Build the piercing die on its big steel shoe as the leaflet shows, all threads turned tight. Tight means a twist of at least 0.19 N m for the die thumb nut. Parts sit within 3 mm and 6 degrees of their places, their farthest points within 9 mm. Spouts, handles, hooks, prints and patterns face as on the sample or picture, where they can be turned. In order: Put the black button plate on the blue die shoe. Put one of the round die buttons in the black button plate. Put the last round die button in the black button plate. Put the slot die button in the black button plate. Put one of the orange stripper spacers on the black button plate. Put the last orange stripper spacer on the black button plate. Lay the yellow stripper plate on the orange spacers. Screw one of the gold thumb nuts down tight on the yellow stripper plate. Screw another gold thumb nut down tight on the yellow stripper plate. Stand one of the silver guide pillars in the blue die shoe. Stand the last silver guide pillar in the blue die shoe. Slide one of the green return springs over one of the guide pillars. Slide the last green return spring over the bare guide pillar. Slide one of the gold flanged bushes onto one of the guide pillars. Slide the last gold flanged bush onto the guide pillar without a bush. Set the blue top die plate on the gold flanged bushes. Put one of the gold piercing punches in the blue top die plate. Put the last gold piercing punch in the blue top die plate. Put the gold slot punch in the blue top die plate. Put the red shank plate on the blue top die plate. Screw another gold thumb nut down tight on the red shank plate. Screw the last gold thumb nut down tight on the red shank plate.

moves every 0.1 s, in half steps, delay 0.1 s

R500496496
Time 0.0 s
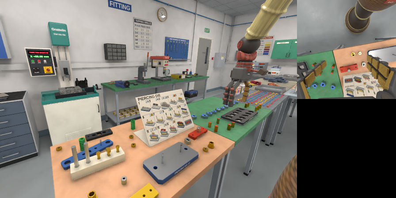C517 R610550408500600500412500452132e609407333

R486494495
R465490490
R437484484500504500500
R411476477500510500500
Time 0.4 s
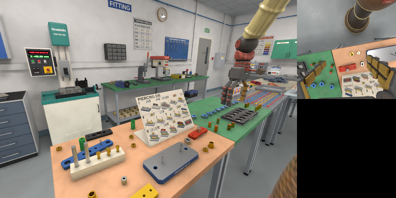C517 R606549406500600500412500452132e608406332

R394472474500512500500
R390474472500514500500
R392474472500516502500
R392474474500516502500
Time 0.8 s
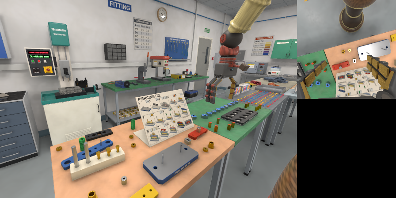C517 R584544401501600500408501461132e600403327

R392474474500516502500
R392474476500516502500
R392472476500516502500
R392472474498516502500
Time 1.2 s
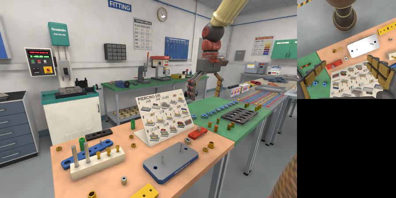C517 R561540396501600501404501472132e592402322

R392474474498516504500
R392474476500516504500
R392474476500516502500
R392474476500516502500
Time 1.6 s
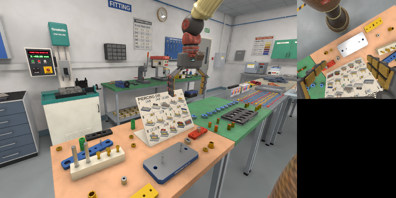C517 R538535390501600501401501484132e584402319

R392474476498516502500
R394474476498516502500
R394474476500516504500
R396474476500514504500
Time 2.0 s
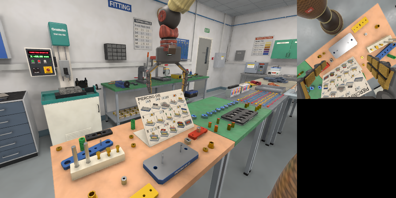C517 R515530385501600500400501496132e575403318

R411476479500510502500
R433480484498506502500
R457486490
R478490495
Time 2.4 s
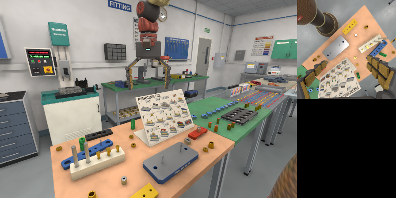C517 R497526381501600500400501502132e567406318

R494494496500500502500
R500496498
hold
hold
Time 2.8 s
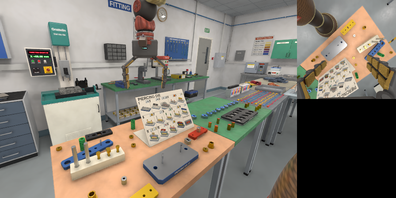C517 R495525380500600500400500502132e565406318

hold
hold
R506494498
R508492498
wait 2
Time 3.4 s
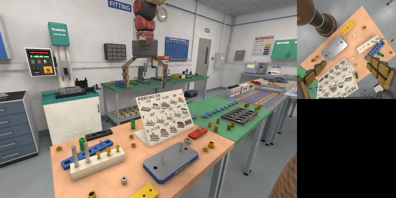C517 R495525380500600500400500502132e565406318

hold
hold
hold
hold
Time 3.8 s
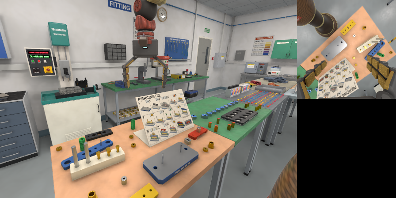C517 R495525380500600500400500502132e565406318

hold
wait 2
R491496513500506500500
R478496527500514500500
R468498536500524500500
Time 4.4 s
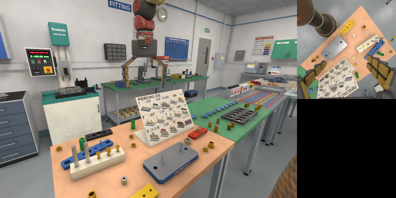C517 R494525382500600500400500505132e565406318

R466498538500532500500
R466496538500536500500
R466494536502536502500
R468494536502536502500
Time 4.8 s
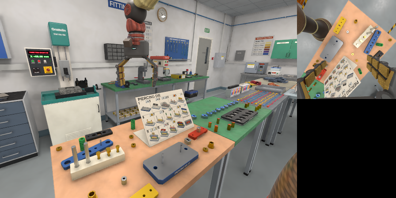C517 R486525390501600499404501528132e558412325

R468494536502536502500
R468496538500538502500
R466496538500538502500
R466498538502536500500
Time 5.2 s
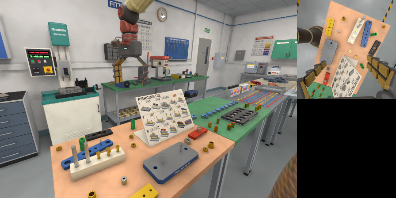C517 R478524398500600499416500553132e553418330

R466496536502536500500
R466496536502536502500
R468496536500534502500
R470496534500528502500
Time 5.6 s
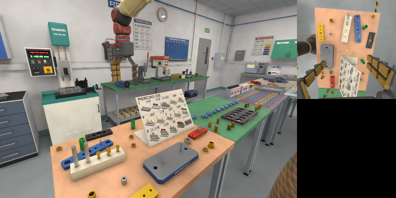C517 R470525406500600500433500574132e546426336

R474496530502520502500
R483496521502512502500
R493496510
hold
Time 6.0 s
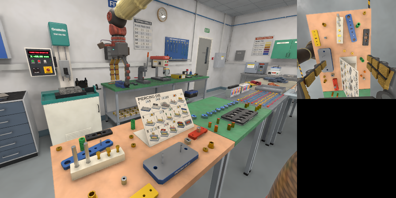C517 R464525411500600500443500582132e542433341

R502494498
R504496498
hold
hold
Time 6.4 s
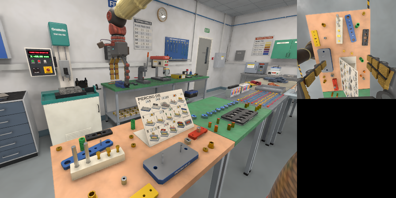C517 R464524412500600500443500582132e541434341

hold
hold
hold
hold
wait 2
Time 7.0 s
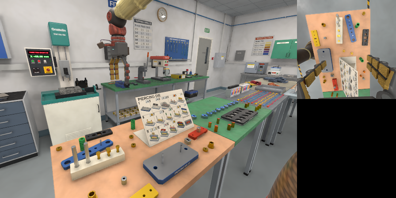C517 R464524412500600500443500582132e541434341

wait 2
B501501500
B504503500
B509506500
B515509500
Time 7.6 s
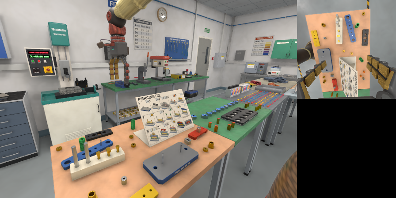C517 R463524412500600500443499582132e541434341

B520512500
B523514500
B526517500
B530519500
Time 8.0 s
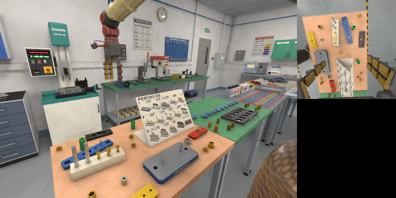C517 R454525418500600500443500582132e532435346

B532520500
B533520500
B533521500
B532520500
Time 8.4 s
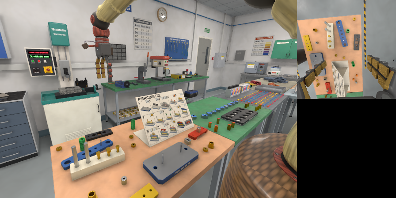C517 R440525425500600500443500582132e519434353

B531519500
B529518500
B526517500
B522514500
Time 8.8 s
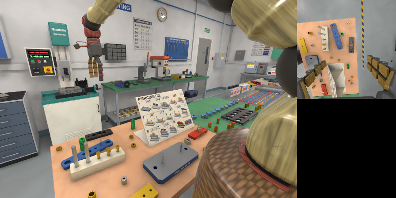C517 R427525432500600500443500582132e506433361

B518512500
B514509500
B509506500
hold
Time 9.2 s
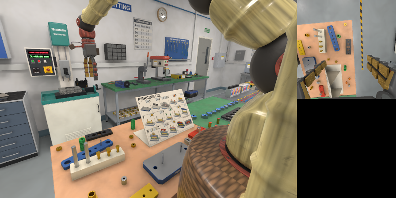C517 R420525436500600500443500582132e498433365

hold
hold
R504500498
R500512500e487536513
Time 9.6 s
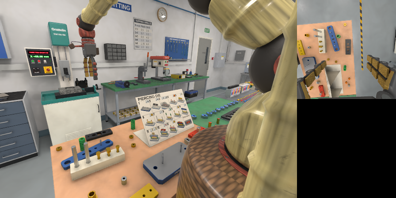C517 R420524436500600500443499582132e497433366

R500524500e487548511
R502536498e489558511
R504542498e490560509
R506548498e491562511
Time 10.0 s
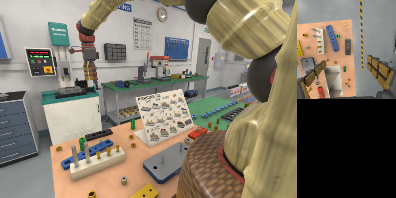C517 R419531436500600500443500582132e497439366

R506544498e491562511
R506540498e491562511
R504540498e491564511
R504542498e489564511
